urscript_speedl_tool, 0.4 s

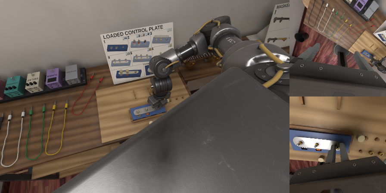R 71 691 335, 0 100 0, 82 0 58, 15. L -519 246 210, 0 100 0, 81 0 58, 110. Head -36 60. Camera 746, 0 87 50, 100 0 0

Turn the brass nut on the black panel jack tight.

speedl(in_tool([0.000, 0.000, 0.000, 0.00, 0.00, 0.01]), a=5) # right
rq_move(205) # right
speedl(in_tool([0.000, 0.000, 0.000, 0.00, 0.00, 0.00]), a=5) # left
rq_move(0) # left
set_head([0.00, 0.00])
